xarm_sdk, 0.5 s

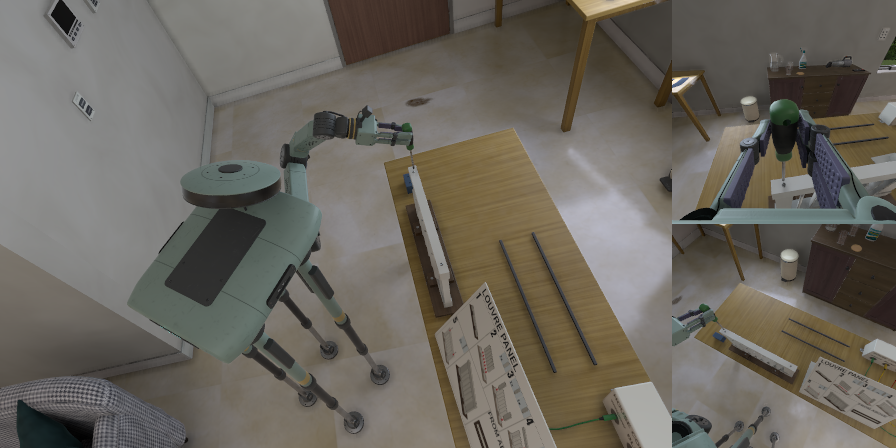R 585 -246 1232, 43 -83 -35, -89 -46 0, 32. Base. Camera -255 -758 2170, 40 47 -79, 47 -84 -26
arm.set_servo_cartesian([584.7, -245.9, 1231.5, 179.8, -69.6, -62.1])
arm.set_gripper_position(225)
base.move(0.0, 0.0, 0.0)

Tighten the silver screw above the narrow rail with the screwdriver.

arm.set_servo_cartesian([583.8, -243.6, 1226.4, 179.6, -69.5, -62.1])
arm.set_gripper_position(0)
